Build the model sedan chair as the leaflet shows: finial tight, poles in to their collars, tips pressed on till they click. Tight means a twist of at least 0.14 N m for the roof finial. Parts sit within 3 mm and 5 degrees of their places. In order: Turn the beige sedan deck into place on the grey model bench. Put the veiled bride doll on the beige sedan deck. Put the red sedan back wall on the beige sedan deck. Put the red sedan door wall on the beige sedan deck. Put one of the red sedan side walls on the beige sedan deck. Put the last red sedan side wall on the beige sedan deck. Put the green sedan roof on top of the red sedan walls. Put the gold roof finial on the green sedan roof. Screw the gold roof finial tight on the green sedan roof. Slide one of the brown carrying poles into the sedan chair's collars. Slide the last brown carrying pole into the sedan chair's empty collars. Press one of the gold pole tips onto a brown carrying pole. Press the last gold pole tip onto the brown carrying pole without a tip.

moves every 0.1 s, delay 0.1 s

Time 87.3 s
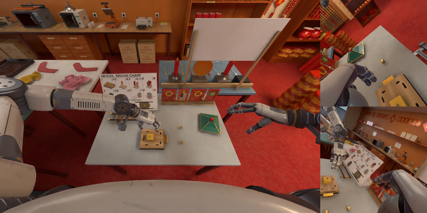C551 R591602310452587510435458564096t515488623i521606624m504606625r487607622l472604602e631595215 L487633320500600500400500500068t515495625i524412626m506412625r490460566l478461559e392551298 E500551

L500444500e491473491
L500446500e492476491
L500458500e497481494
L500470500
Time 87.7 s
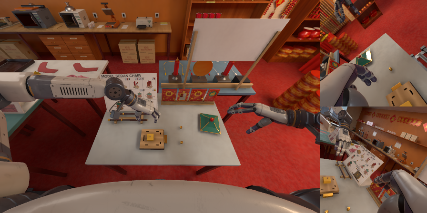C551 R591602310452587510435458564096t515488623i521606624m504606625r487607622l472604602e631595215 L487614320500600500400500500068t515495625i524412626m506412625r490460566l478461559e389543295 E500551

L500484500
hold
hold
hold
